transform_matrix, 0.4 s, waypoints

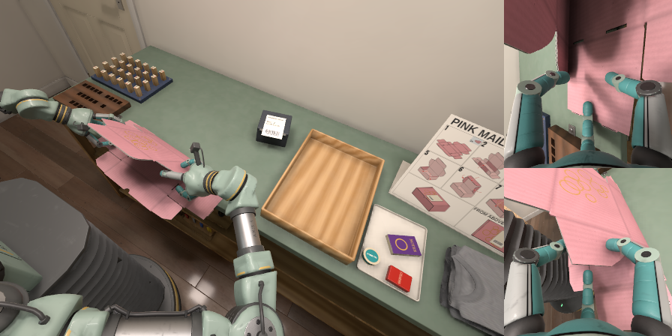R 442 -151 107, 0 87 -50, 59 -40 -70, 63, tips 0 -39 146, 35 19 146, -34 20 146. L 508 202 30, 53 -53 -66, -84 -40 -36, 61, tips 0 38 146, 34 -20 147, -32 -19 146. Base. Camera 198 -498 680, 54 25 -80, 50 -87 7
right matrix: 0.805 0.593 -0.003 0.442 0.297 -0.399 0.868 -0.151 0.513 -0.699 -0.497 0.107; gripper: 0.063; thumb: 0.000 -0.039 0.146; index: 0.035 0.019 0.146; middle: -0.034 0.020 0.146
left matrix: 0.069 -0.843 0.534 0.508 -0.749 -0.397 -0.531 0.202 0.659 -0.363 -0.659 0.030; gripper: 0.061; thumb: 0.000 0.038 0.146; index: 0.034 -0.020 0.147; middle: -0.032 -0.019 0.146
base: 0.000 0.000 0.000

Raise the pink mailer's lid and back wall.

right matrix: 0.806 0.591 -0.008 0.438 0.301 -0.398 0.866 -0.151 0.509 -0.701 -0.499 0.102; gripper: 0.061; index: 0.032 0.020 0.146; middle: -0.034 0.020 0.147
left matrix: 0.071 -0.842 0.535 0.509 -0.759 -0.394 -0.519 0.204 0.648 -0.369 -0.667 0.020; gripper: 0.068; thumb: 0.000 0.045 0.148; middle: -0.038 -0.018 0.147
